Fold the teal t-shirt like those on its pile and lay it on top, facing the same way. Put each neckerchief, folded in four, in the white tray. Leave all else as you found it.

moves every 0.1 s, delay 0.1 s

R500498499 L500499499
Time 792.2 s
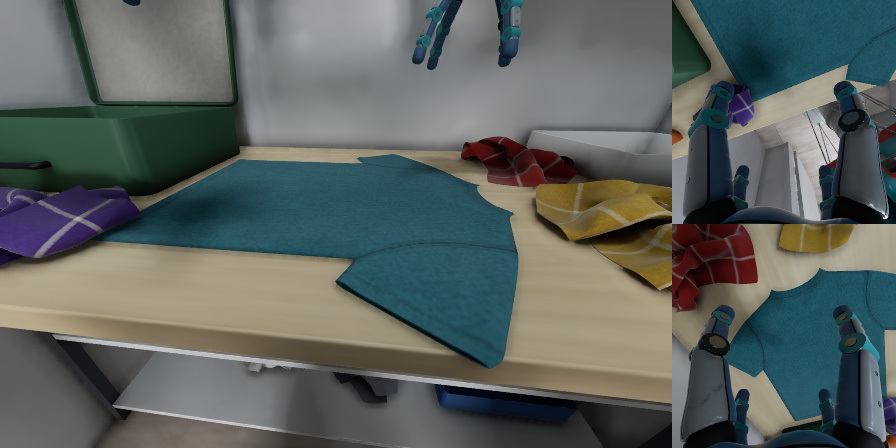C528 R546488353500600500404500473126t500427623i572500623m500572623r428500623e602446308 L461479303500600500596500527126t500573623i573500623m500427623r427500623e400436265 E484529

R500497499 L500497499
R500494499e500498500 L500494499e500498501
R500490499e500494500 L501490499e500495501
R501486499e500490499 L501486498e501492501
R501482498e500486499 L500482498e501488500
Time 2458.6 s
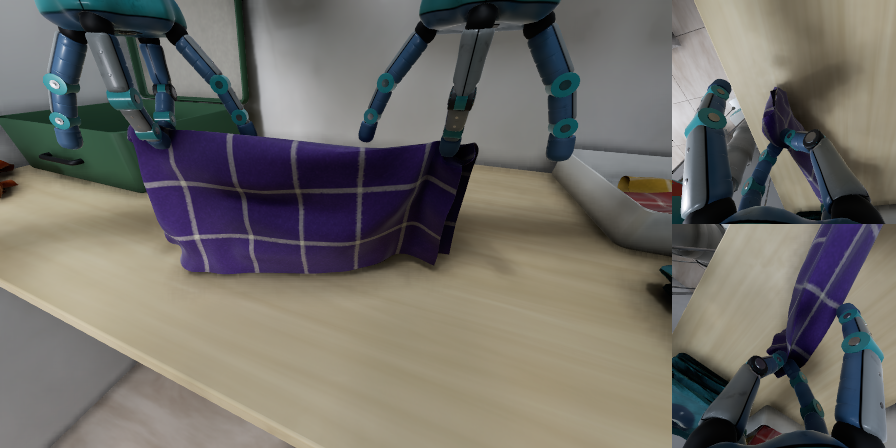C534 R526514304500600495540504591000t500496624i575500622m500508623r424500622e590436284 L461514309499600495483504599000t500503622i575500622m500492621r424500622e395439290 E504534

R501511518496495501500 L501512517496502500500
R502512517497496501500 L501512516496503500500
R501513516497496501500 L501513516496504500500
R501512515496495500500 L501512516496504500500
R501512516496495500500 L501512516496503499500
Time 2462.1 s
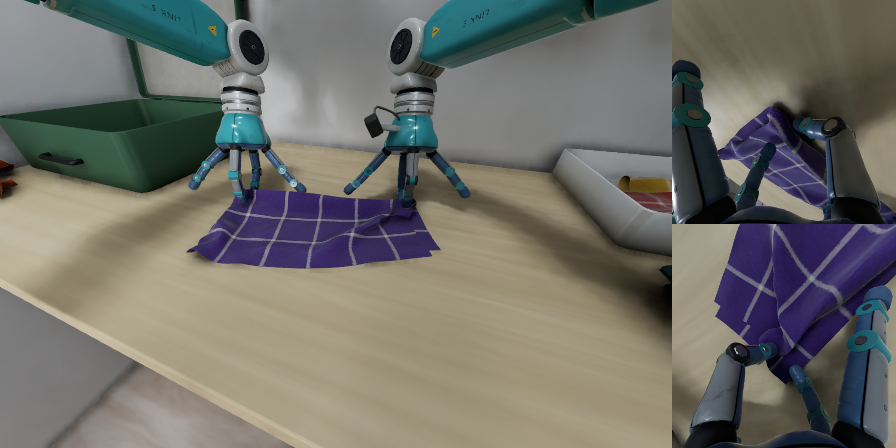C534 R530547340497594467511533594027t500479623i594500610m500520623r404500608e559479292 L463547344497594467505533594035t500525623i596500608m500476623r406500611e427474304 E504534

R501498501t500491500m500510500 L500498502
hold
hold
hold
hold
R500492500502500499500t500499500m500501500 L500495500502500500500t500499500m500502500
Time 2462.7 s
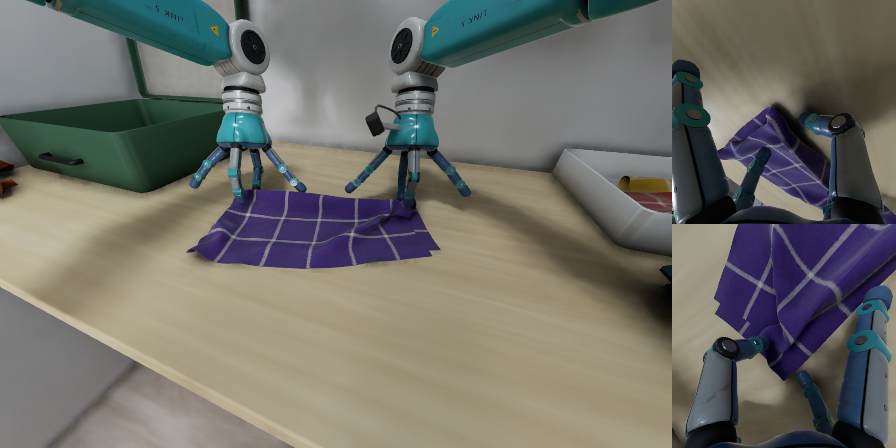C534 R530547340497594467511533594048t500469623i595500610m500530623r404500608e558479292 L464547345497594467505533594047t500530623i596500608m500469623r406500611e428474304 E504534

R500484501504501499500m500501500 L501490500503501500500m500501500r497500497
R500476501506502499500 L501485501504501499500
R500473501507503499500t500497500m500504500 L500483501505500499500
R498477500507506499500t500497500 L498481501505500500500
R496484498506510498500e513480500 L498480500506501500500m500501500
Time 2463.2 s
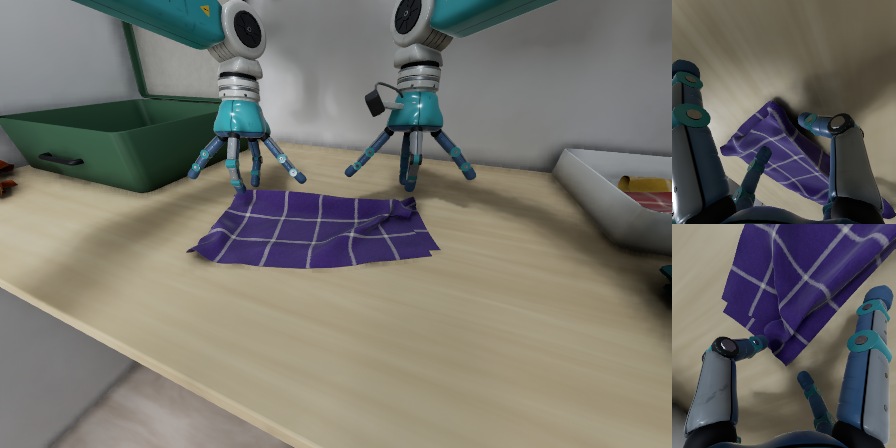C534 R530539341498597475514525596051t500468623i595500610m500532623r404500608e567470294 L464542346498596473506527596046t500530623i596500608m500470623r407500611e424469304 E504534

R494488496504514498500e507484500 L498481500505501499500t500499500
R492489494503515498500e504486500 L496482499504501499500
R490491493503515498500 L493484497504500500500
R488492491503515498500 L491485495503500500500
R487493490502516498500 L488485493502500499500
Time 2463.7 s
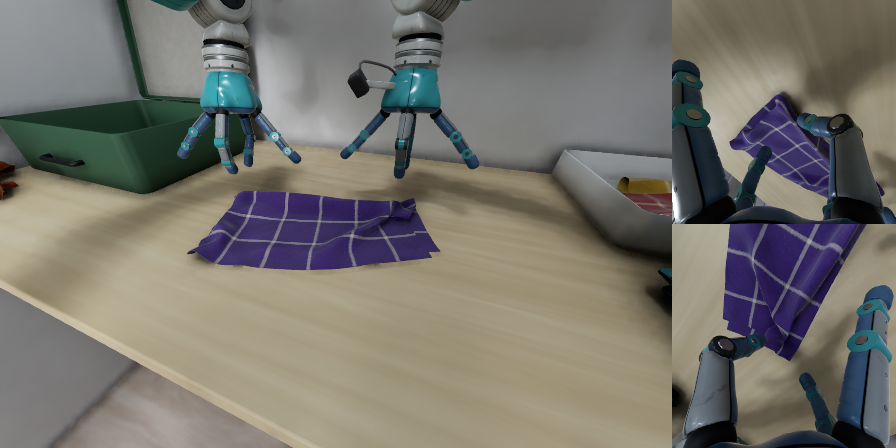C534 R526533340498599484538516591056t500466623i595500610m500535623r404500608e572461293 L462533346498598482508518598044t500529623i596500608m500471623r407500611e416462303 E504534

R486494490502516497500 L487485492503500499500
R485495490503515497500 L485486491503500500500
R484495489503515498500 L484486490503500500500
R485496489503515498500 L483487489502500500500
R485497490503515498500 L483487489502500500500
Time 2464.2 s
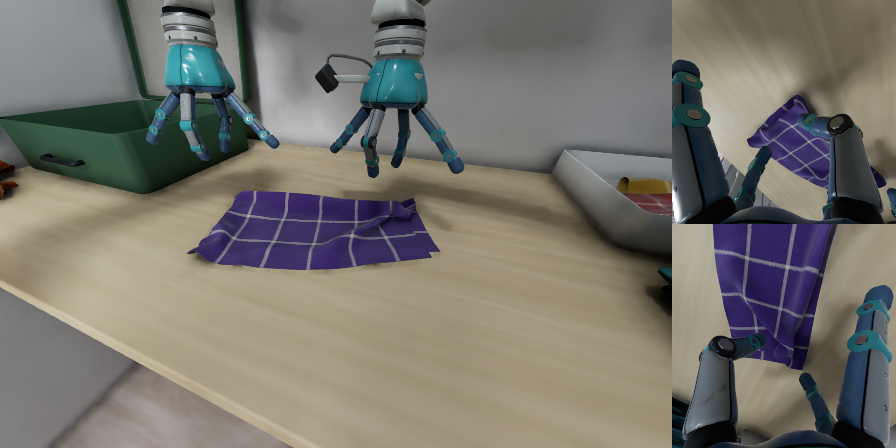C534 R518531335498599490564509577056t500466623i595500610m500535623r404500608e570456293 L454526342499599488508513599044t500529623i596500608m500471623r407500611e405455299 E504534

R485497491502516498500 L483488489503500500500
R486499492502516499500 L483488489503500500500
R486499492502515499500 L484488489502500500500
R486499492501516499500 L486488489502500500500
R486501492501516500500 L486489488502500500500e485489487
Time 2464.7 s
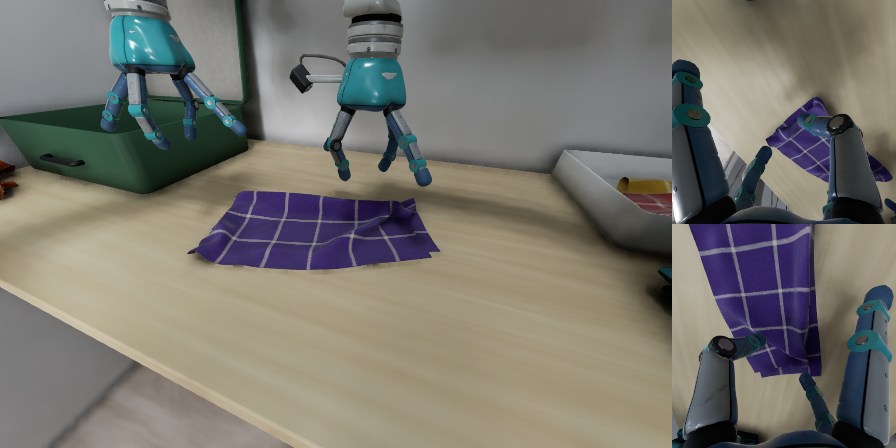C534 R510530330499600494584504555056t500466623i595500610m500535623r404500608e566452292 L445520337499600492508508599044t500529623i596500608m500471623r407500611e394449293 E504534

R486501493502515500500 L486489488502500500500
R486501493502515499500e487496498 L487489488502500500500
R485502493501516499500e485495497 L487489488502500499500
R484504493501516500500 L486490487502500500500
R485504493502515499500 L487490487502500500500
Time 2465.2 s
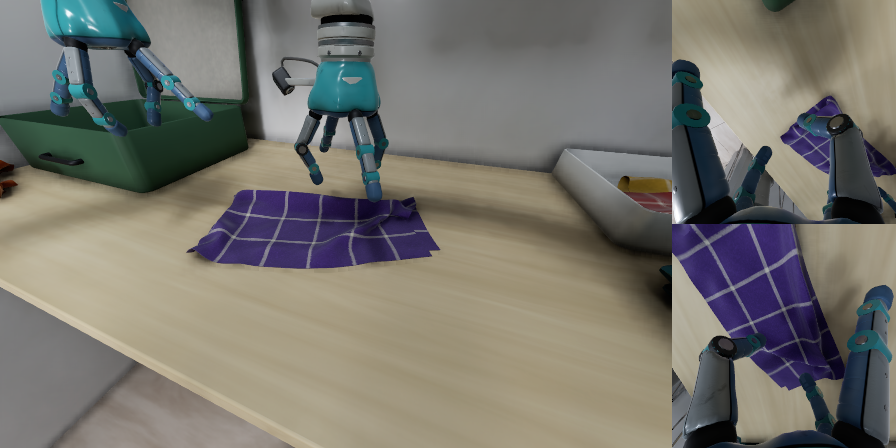C534 R502531327499600497596502527056t500466623i595500610m500535623r404500608e559450291 L437515331500600497508503600044t500529623i596500608m500471623r407500611e385444285 E504534

R487504493502514499500 L488491488
R488504494501513500500 L489492489501500500500
R490503496501510500500 L492494491501500500500
R493501497501507500500 L495495493501500500500
R496500497 L497497496
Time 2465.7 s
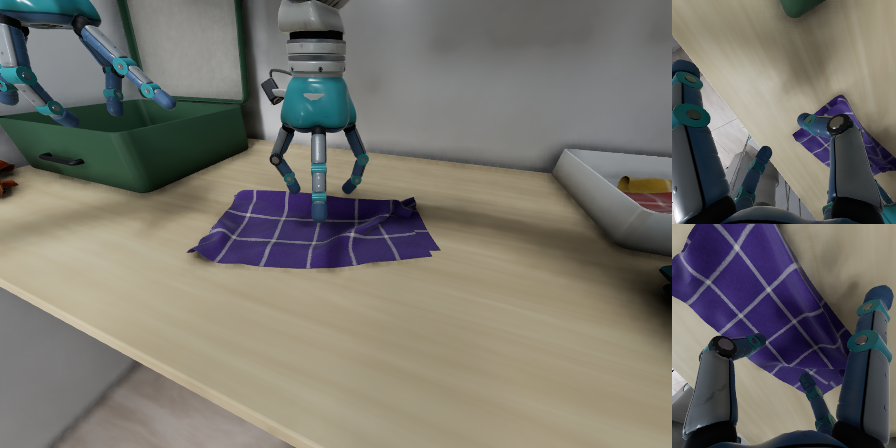C534 R495534324500600499600500502056t500466623i595500610m500535623r404500608e552451290 L431511325500600499508501600044t500529623i596500608m500471623r407500611e378442278 E504534

L499498498
hold
hold
R499502499500501500500
R499506499
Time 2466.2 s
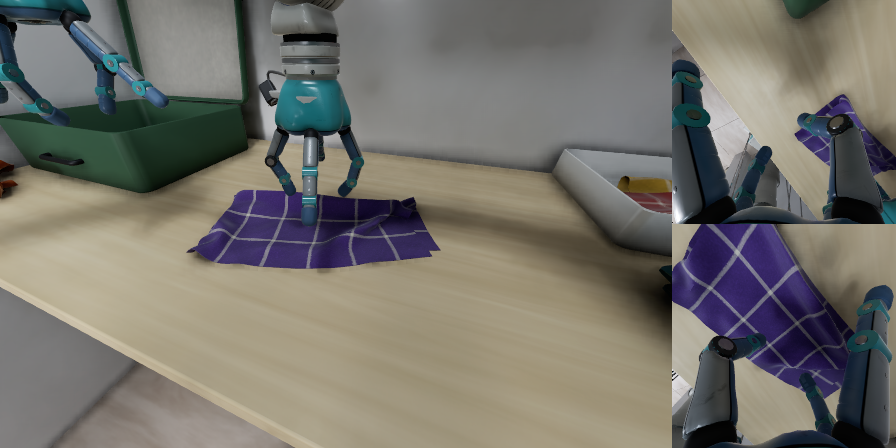C534 R494535323500600500600500499056t500466623i595500610m500535623r404500608e552451290 L430510324500600500508500600044t500529623i596500608m500471623r407500611e377442277 E504534

R498511499500501500500
R498515500500502500500
R498518499
R499519499500501500500
R500518499501501500500
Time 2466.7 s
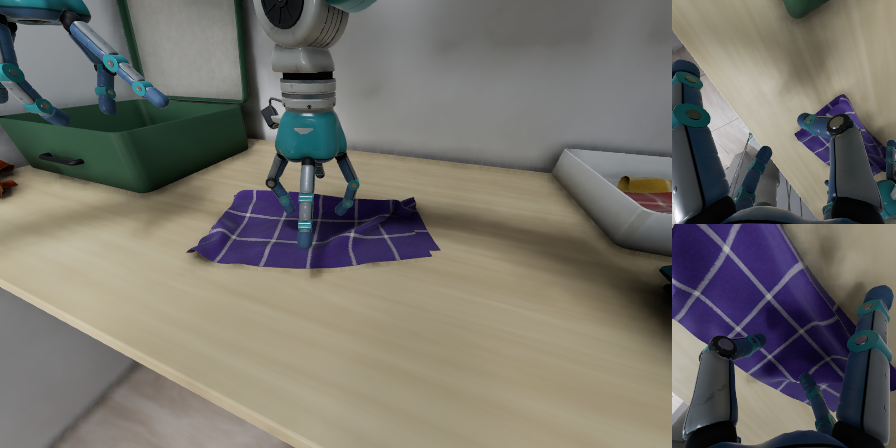C534 R493543323500600499600500497056t500466623i595500610m500535623r404500608e549456291 L430510324500600500508500600044t500529623i596500608m500471623r407500611e377442277 E504534

R500516499
R500512499
R500508499
R500503499
R500502499
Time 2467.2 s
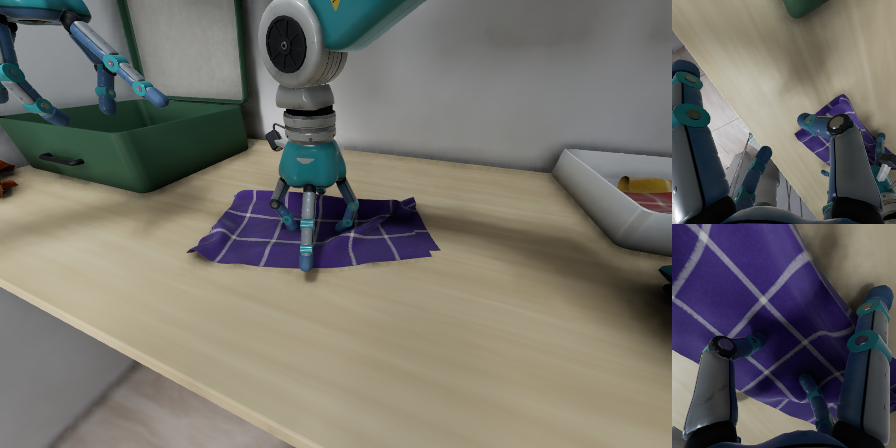C534 R493550323500600500600500496056t500466623i595500610m500535623r404500608e548461291 L430510324500600500508500600044t500529623i596500608m500471623r407500611e377442277 E504534

hold
hold
Rt500505500i501500499m500496500
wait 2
Rt500505500m500496501
Rt500505500
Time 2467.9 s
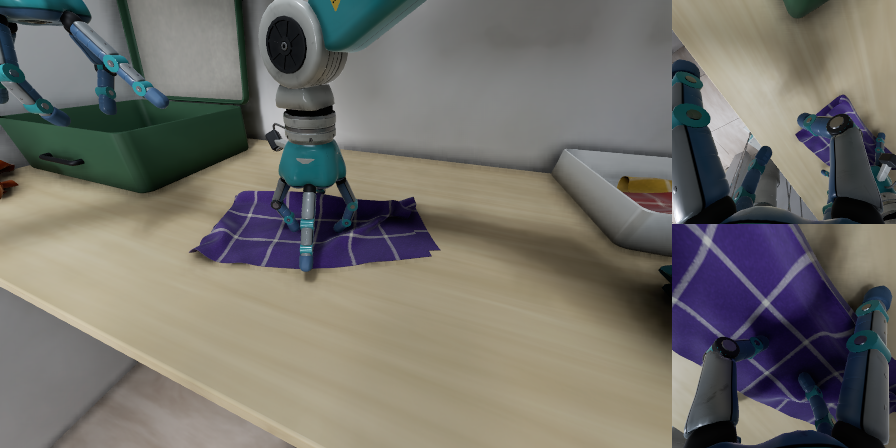C534 R493550324500600500600500496050t500470623i594500610m500533622r404500608e548461291 L430510324500600500508500600044t500529623i596500608m500471623r407500611e377442277 E504534

Rt500505500m500496500
Rt500505500m500496500
Rt500505500m500496500
Rt500505500m500496500
Rt500504500
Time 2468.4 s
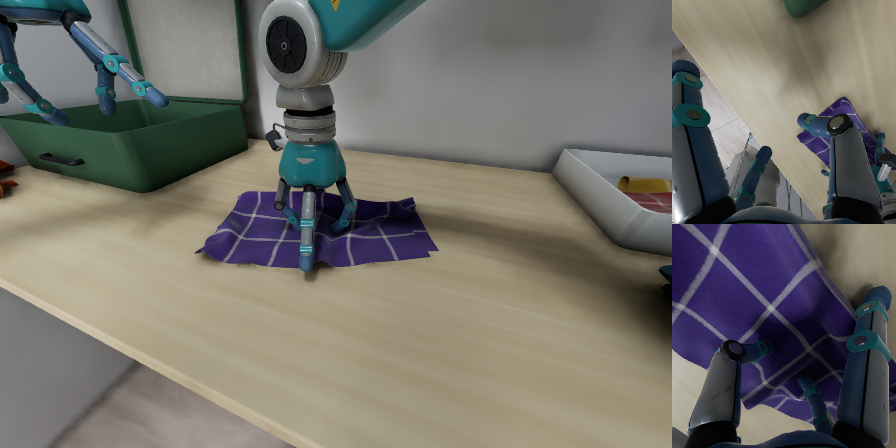C534 R493550324500600500600500496039t500477623i594500610m500529623r404500608e548461291 L430510324500600500508500600044t500529623i596500608m500471623r407500611e377442277 E504534

Rt500504500m500496500
Rt500504501
Rt500504501m500497501
Rt500504500m500497501
Rt500505500m500496501
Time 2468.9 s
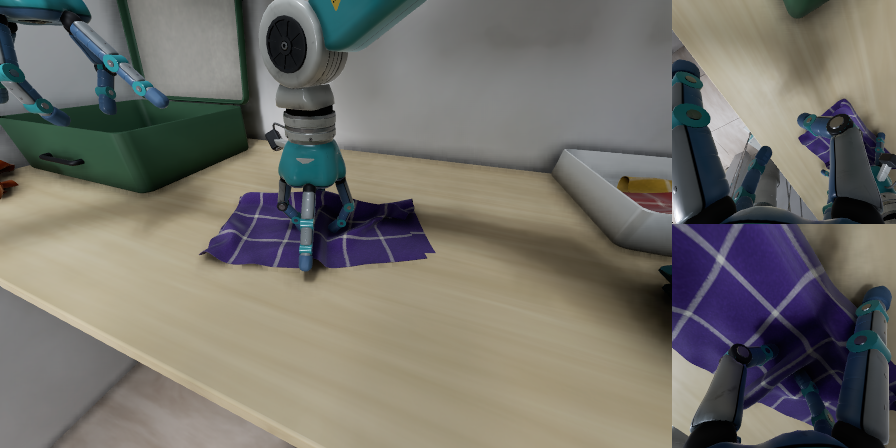C534 R493550324499600500600501496029t500483623i594500610m500525623r404500608e548461291 L430510324500600500508500600044t500529623i596500608m500471623r407500611e377442277 E504534

Rt500505500m500496500
Rt500505500m500496500
Rt500505500m500496500
Rt500504500m500496500
Rt500504500m500496500
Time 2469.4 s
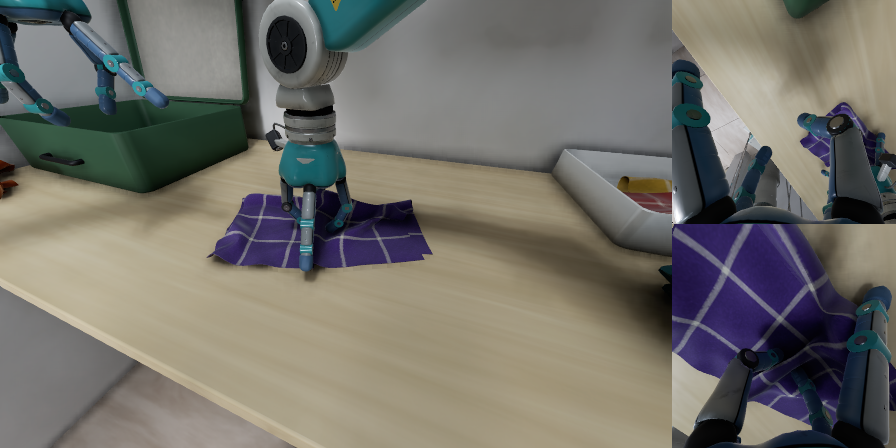C534 R493550324500600500600500496016t500491623i594500610m500520623r404500608e548461291 L430510324500600500508500600044t500529623i596500608m500471623r407500611e377442277 E504534

Rt500504500m500496500
Rt500504500m500496500
Rt500504500m500496500
Rt500499500m500496500
Rm500495500
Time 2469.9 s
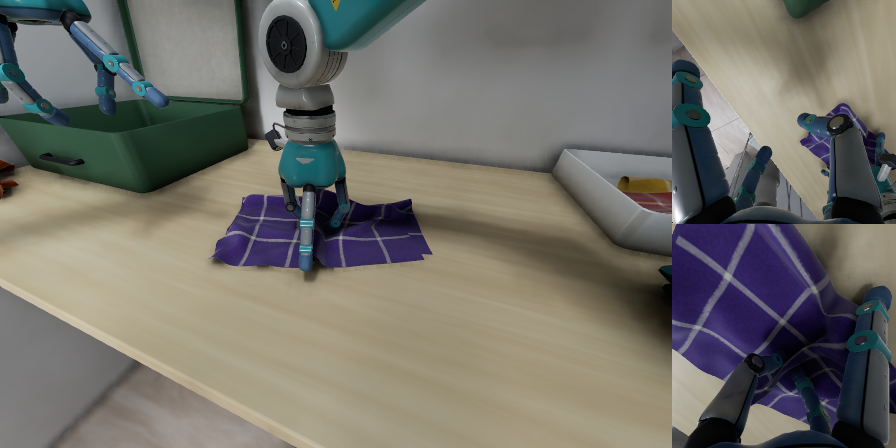C534 R493550324500600500600500496007t500496623i594500610m500516623r404500608e548461291 L430510324500600500508500600044t500529623i596500608m500471623r407500611e377442277 E504534

Rm500495500
Rt500501500m500499500
Rt500512493i500500499m500485491r502500502
Rt500522485i498500502m500472480r504500504
Rt500526479i496500504m500465471r505500504
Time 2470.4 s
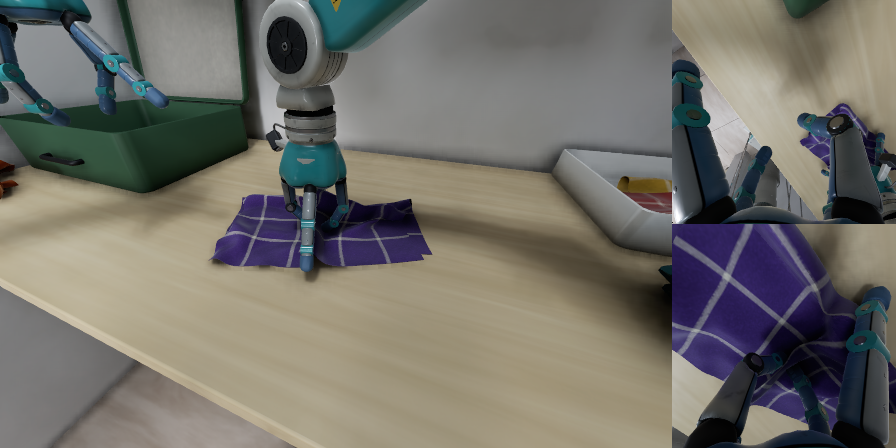C534 R493550323500600500600500496001t500497621i593500611m500512621r405500609e548461291 L430510324500600500508500600044t500529623i596500608m500471623r407500611e377442277 E504534

Rt500523481i495500504m500467473r505500504
Ri495500504r505500504
Ri495500503m500468473r505500504
Rr506500504
Ri498500502r506500504
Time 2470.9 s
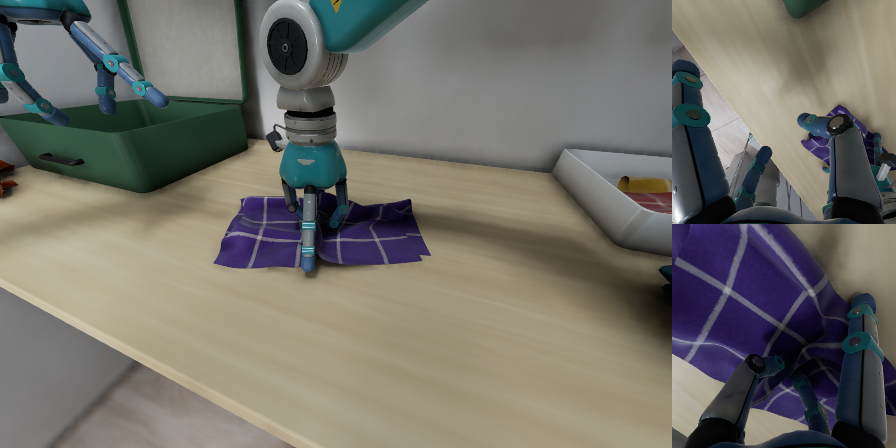C534 R493550324500600500600500496000t500499621i586500617m500511621r412500615e548461291 L430510324500600500508500600044t500529623i596500608m500471623r407500611e377442277 E504534

Ri495500503r505500503
Ri494500503r505500503
Ri496500502
Ri497500502r503500502
Ri496500502r502500501
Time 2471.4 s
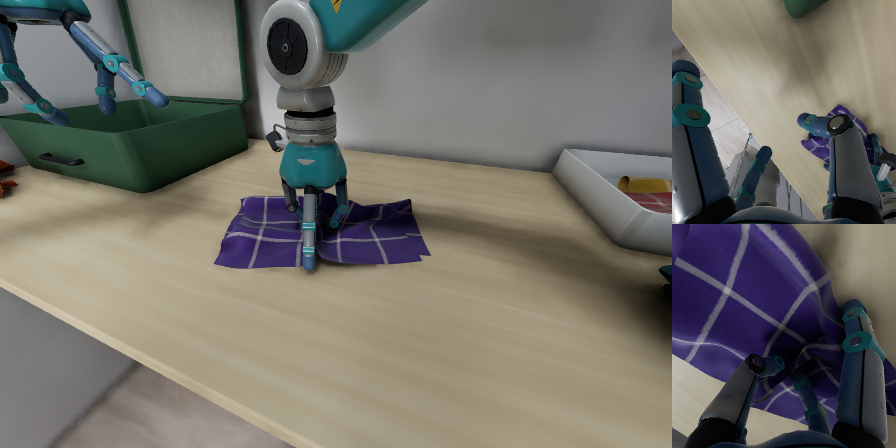C534 R493550324500600500600500496000t500499621i580500620m500511621r419500620e548461291 L430510324500600500508500600044t500529623i596500608m500471623r407500611e377442277 E504534

Ri497500501
Ri499500500
Ri499500500r501500500
Ri498500501r502500501
hold
Rr502500501
hold
hold
Rr501500500
hold
Rr501500500
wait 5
R499497499
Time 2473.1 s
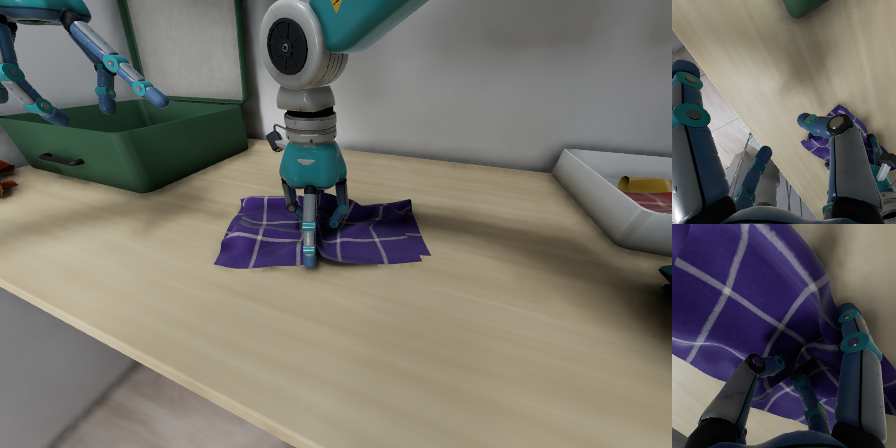C534 R493550324500600500600500496000t500499621i576500622m500511621r424500622e548461291 L430510324500600500508500600044t500529623i596500608m500471623r407500611e377442277 E504534

R499493499
R500488499
R500483499
R500480499
R501479499
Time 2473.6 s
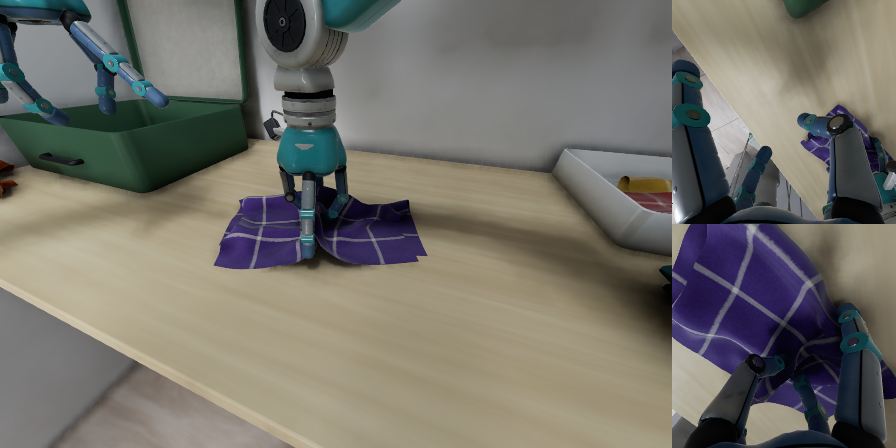C534 R493545323500600500600500496000t500499621i575500622m500511621r425500622e549458291 L430510324500600500508500600044t500529623i596500608m500471623r407500611e377442277 E504534

R500479499
R500479499
R500480499
R500483499
R500486499
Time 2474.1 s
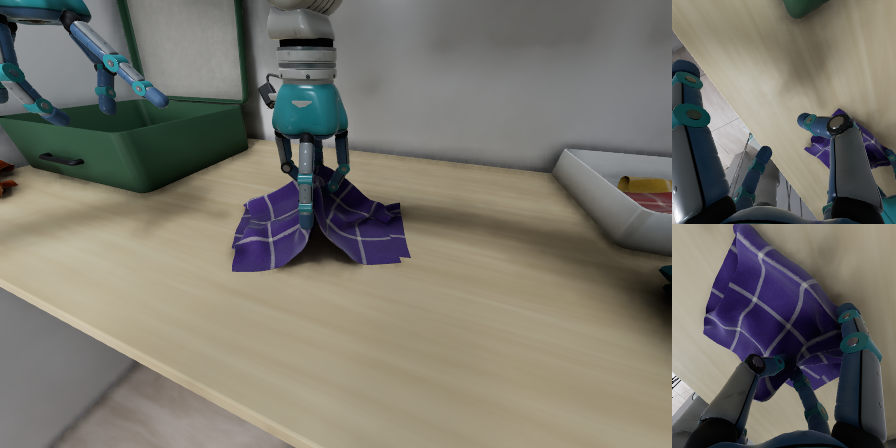C534 R493535323500600500600500496000t500499621i575500622m500511621r425500622e551451290 L430510324500600500508500600044t500529623i596500608m500471623r407500611e377442277 E504534

R501490499
R500494499
hold
hold
hold
R500493500
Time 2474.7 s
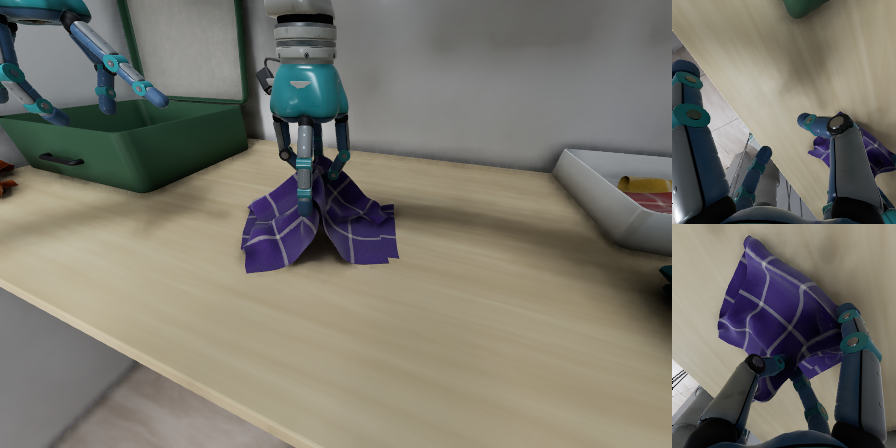C534 R493531323500600500600500496000t500499621i575500622m500511621r425500622e552449290 L430510324500600500508500600044t500529623i596500608m500471623r407500611e377442277 E504534

R500487500
R501481499
R501477499
R501474500
R502473499e501484496
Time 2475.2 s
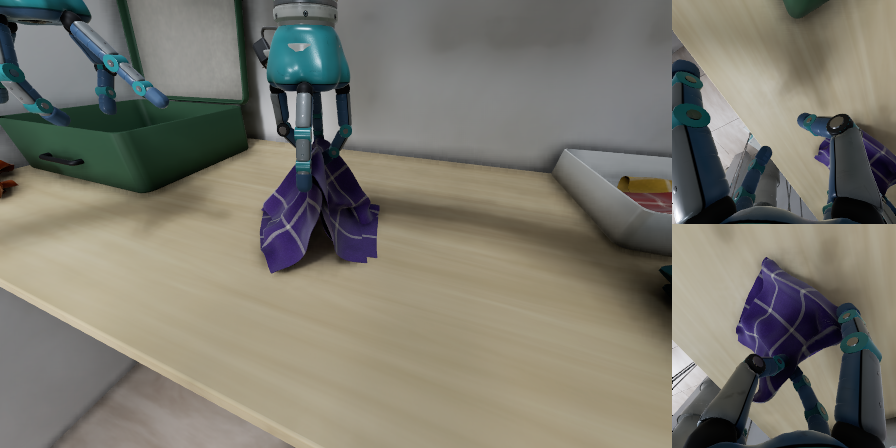C534 R494523324500600500600500496000t500499621i575500622m500511621r425500622e553445289 L430510324500600500508500600044t500529623i596500608m500471623r407500611e377442277 E504534

R503473499
R504474500
R506475502499502500500
R510476504499504500500
R515477506500505500500
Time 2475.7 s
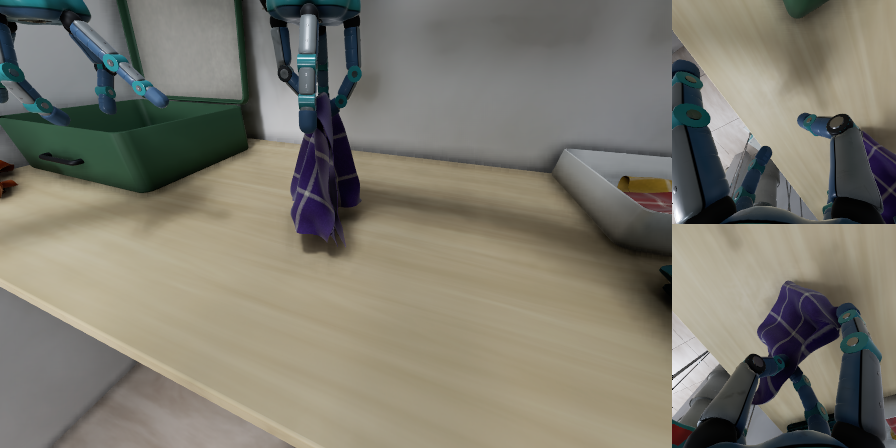C534 R496509325500600499600500494000t500499621i575500622m500511621r425500622e555437287 L430510324500600500508500600044t500529623i596500608m500471623r407500611e377442277 E504534

R520477507500505500500
R522482507500504500500
R522486507500504500500
R522491507500504499500
R522494507500503499500
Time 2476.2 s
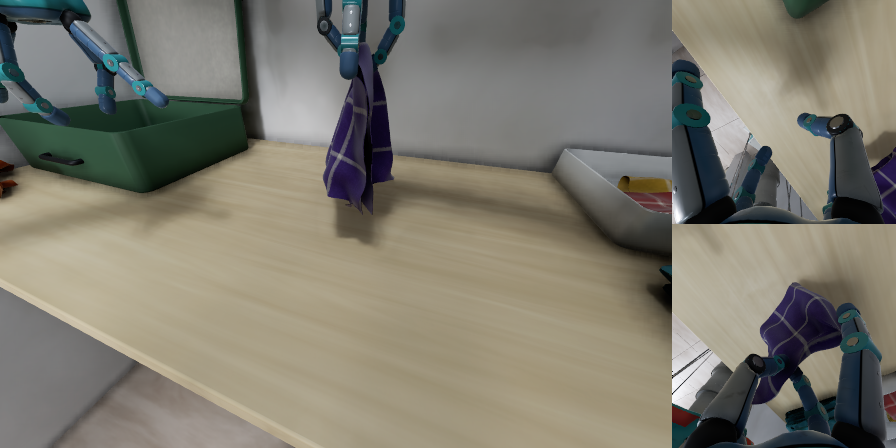C534 R507500329500600499599500485000t500499621i575500622m500511621r425500622e563432286 L430510324500600500508500600044t500529623i596500608m500471623r407500611e377442277 E504534

R523495507500503500500
R524496506500503500500
R525496506500503500500
R525496506500503500500e516496497
R526496506500503500500
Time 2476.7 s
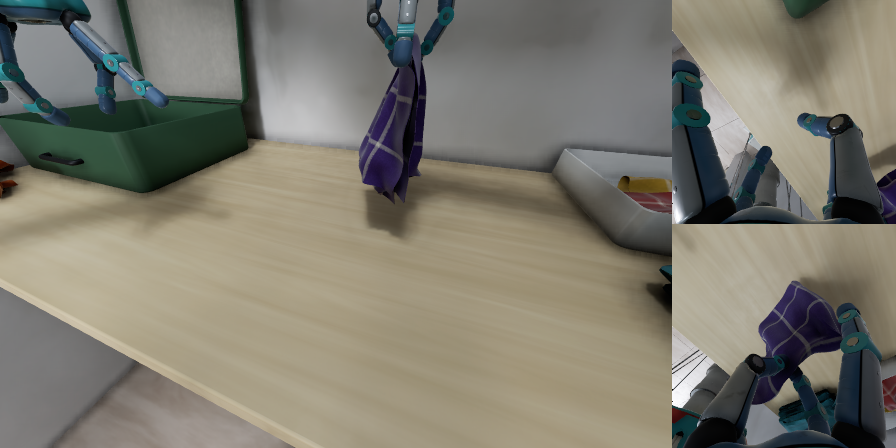C534 R521498333500600499598500480000t500499621i575500622m500511621r425500622e573431285 L430510324500600500508500600044t500529623i596500608m500471623r407500611e377442277 E504534

R526497506500503500500
R526498506500503500500
R524498505
R519498503501502499500
R513498502
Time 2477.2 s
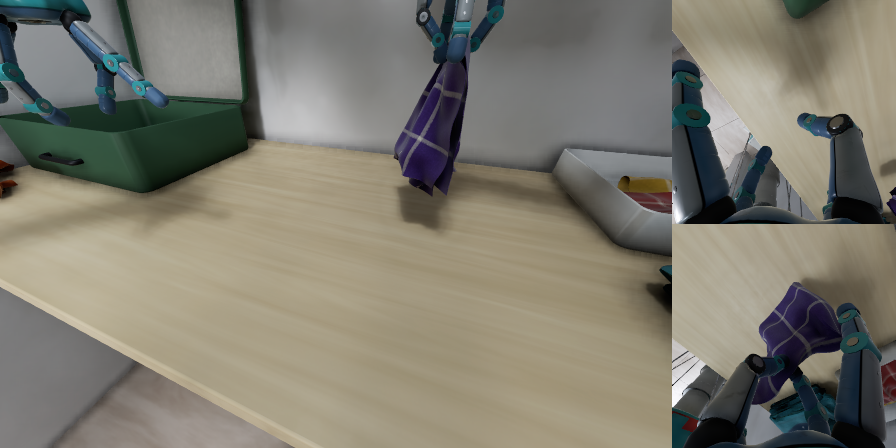C534 R534498336500600499597500475000t500499621i575500622m500511621r425500622e582430284 L430510324500600500508500600044t500529623i596500608m500471623r407500611e377442277 E504534

R507498501500501500500
hold
hold
hold
E499499
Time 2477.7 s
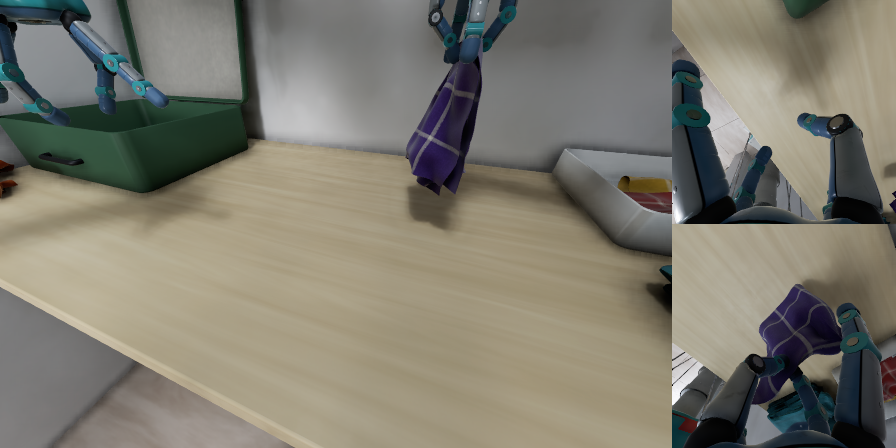C534 R537498337500600499596500474000t500499621i575500622m500511621r425500622e584430283 L430510324500600500508500600044t500529623i596500608m500471623r407500611e377442277 E504534

E484493
E455481
E425469
E406461
E407462
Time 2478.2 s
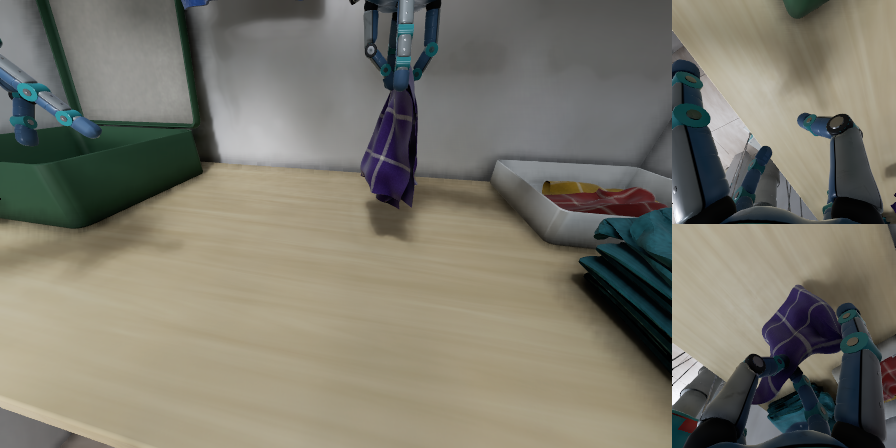C529 R514500341500600500600500494000t500499621i575500622m500511621r425500622e571432299 L412512307500600500487500599044t500529623i596500608m500471623r407500611e370444250 E492529

E430471
hold
hold
hold
hold
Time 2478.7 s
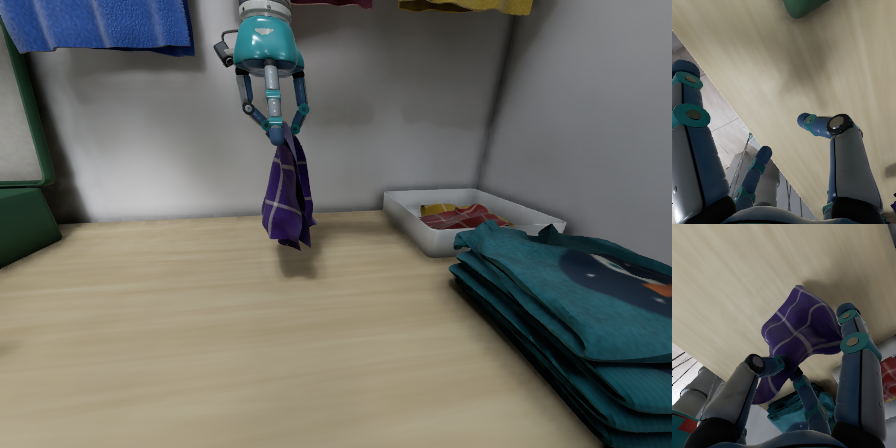C522 R480503340500600500597500524000t500499621i575500622m500511621r425500622e547435316 L392515277500600500458500591044t500529623i596500608m500471623r407500611e369446210 E475522

hold
hold
hold
R503499503
R505499508
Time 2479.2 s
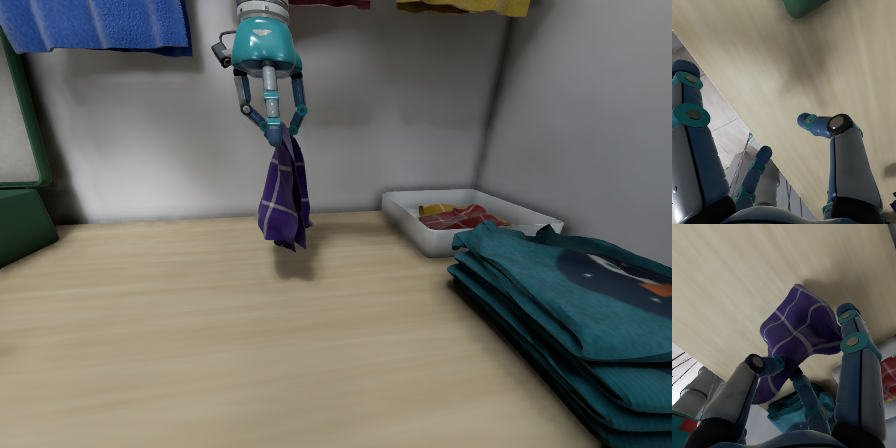C522 R479503340500600500597500524000t500499621i575500622m500511621r425500622e547435316 L392515277500600500458500591044t500529623i596500608m500471623r407500611e369446210 E475522

R508499513500501500500
R511500516
R513501519500501500500
R514501521500502500500
R515501521
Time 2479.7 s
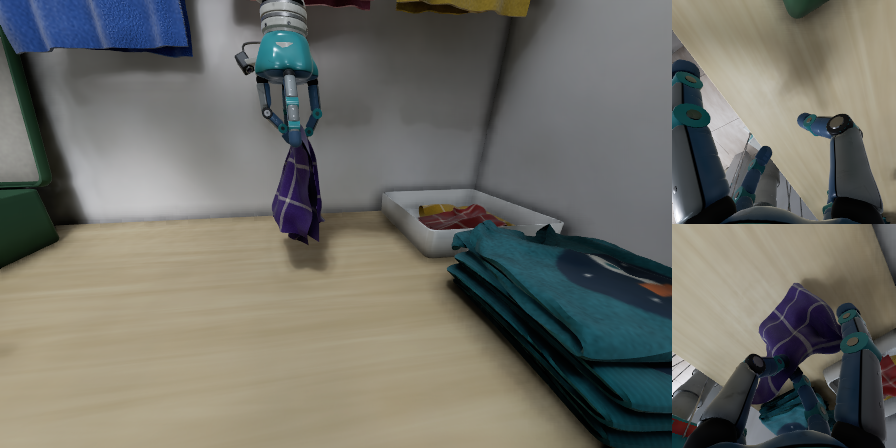C522 R485504349500600499597500522000t500499621i575500622m500511621r425500622e549438318 L392515277500600500458500591044t500529623i596500608m500471623r407500611e369446210 E475522

R516501521501501500500
R516502520
R516502519500501500500
R516502518500502500500
R517503518
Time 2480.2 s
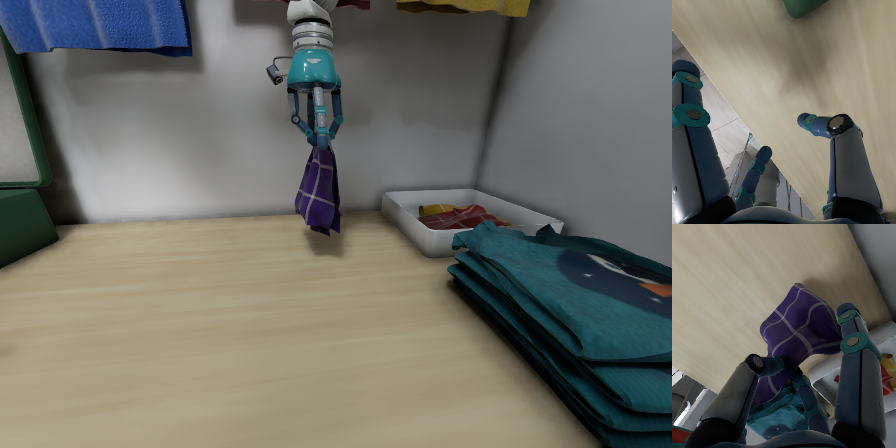C522 R493505360500600499598500520000t500499621i575500622m500511621r425500622e553441320 L392515277500600500458500591044t500529623i596500608m500471623r407500611e369446210 E475522

R518503519500501500500e505504502
R518503518500502500500
R518504518
R519505518501502500500
R519505518
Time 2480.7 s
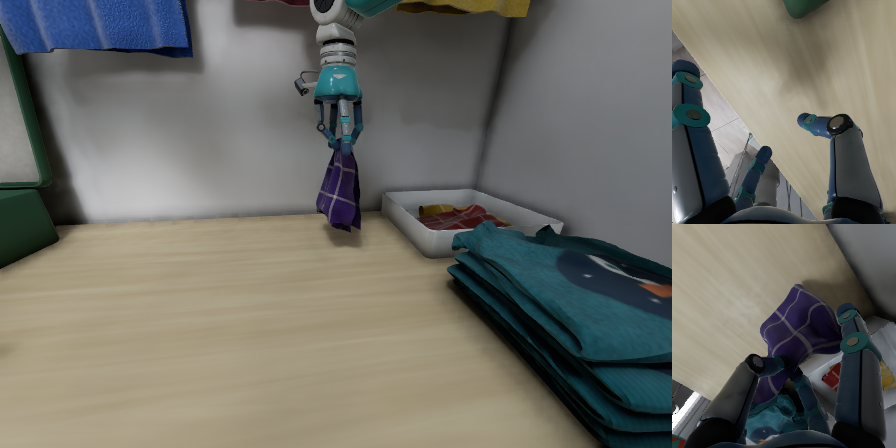C522 R503508371500600500598500517000t500499621i575500622m500511621r425500622e556445322 L392515277500600500458500591044t500529623i596500608m500471623r407500611e369446210 E475522

R520505516500502500500
R521505514
R521505513500501500500
R522504510
R524503508500501500500
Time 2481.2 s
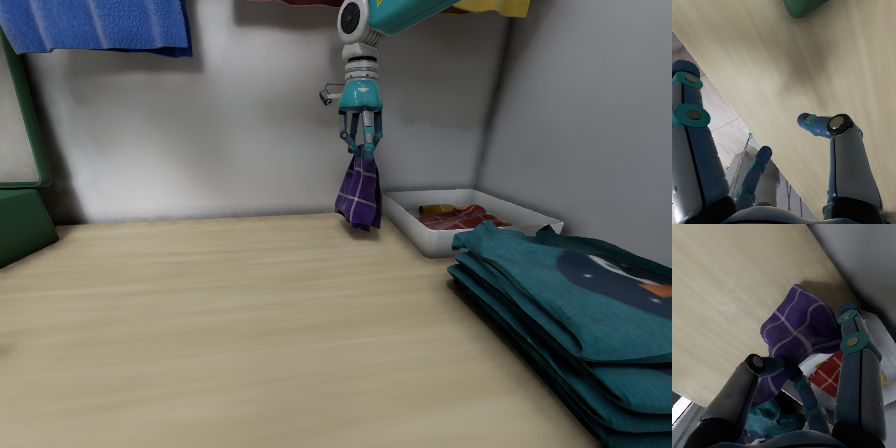C522 R514512379500600500599500514000t500499621i575500622m500511621r425500622e559449324 L392515277500600500458500591044t500529623i596500608m500471623r407500611e369446210 E475522

R525502507
R526502506
R526502504
R526501504
R526500504
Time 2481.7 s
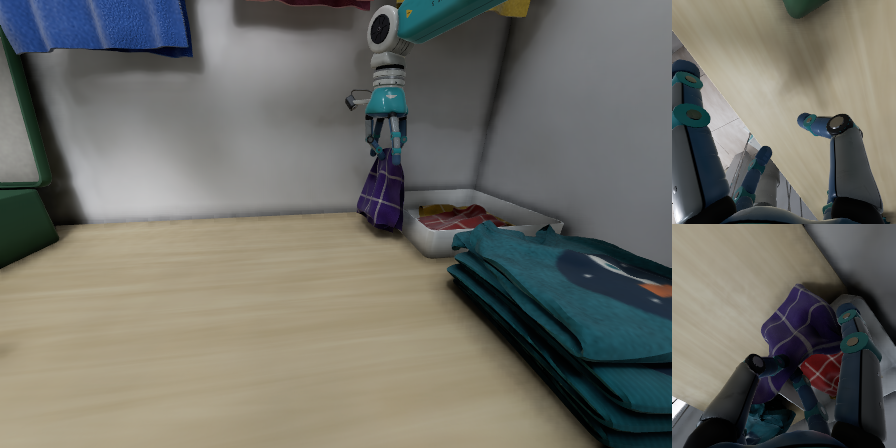C522 R528514383500600499599500514000t500499621i575500622m500511621r425500622e568450324 L392515277500600500458500591044t500529623i596500608m500471623r407500611e369446210 E475522

R526499503
R527499502
R526499502
R526500503
R526502503e513499497
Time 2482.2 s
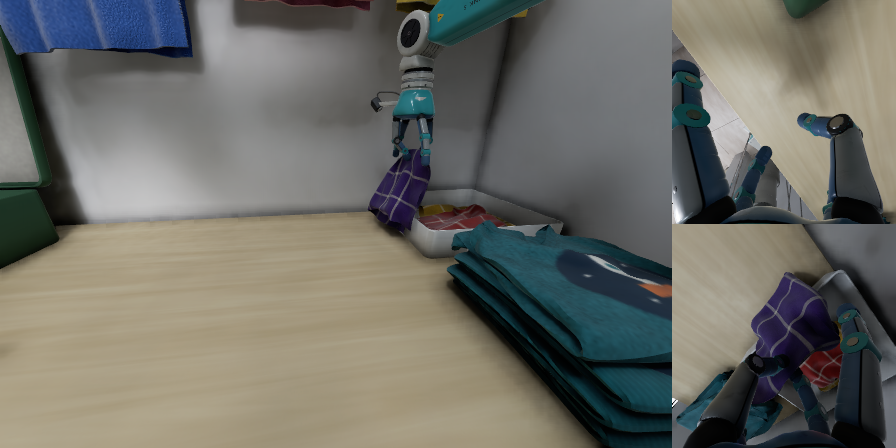C522 R542515385500600499599500514000t500499621i575500622m500511621r425500622e578450323 L392515277500600500458500591044t500529623i596500608m500471623r407500611e369446210 E475522

R526505503
R525507502
R525509502
R523510503
R522511503
